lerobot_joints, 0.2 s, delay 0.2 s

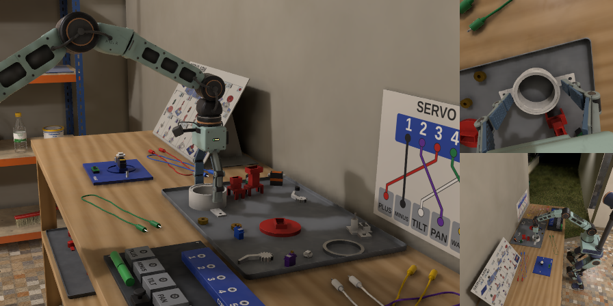R joints -7 52 -10 67 9 62 -4, 654 15 42, -1 0 -100, -1 100 0, 116. Torso joints 289. Base. Camera 95 -1373 540, 39 88 -25, 91 -40 1
{"j1.pos": -6.9, "j2.pos": 52.2, "j3.pos": -9.9, "j4.pos": 66.9, "j5.pos": 8.6, "j6.pos": 62.4, "j7.pos": -4.1, "grip.pos": 84, "t1.pos": 288.9, "forward.pos": 0.0, "left.pos": 0.0, "turn_left.pos": 0.0}

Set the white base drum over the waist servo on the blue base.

{"j1.pos": -6.7, "j2.pos": 51.8, "j3.pos": -9.7, "j4.pos": 67.6, "j5.pos": 8.8, "j6.pos": 61.5, "j7.pos": -4.4, "grip.pos": 55, "t1.pos": 288.9, "forward.pos": -0.1, "left.pos": 0.0, "turn_left.pos": 0.0}
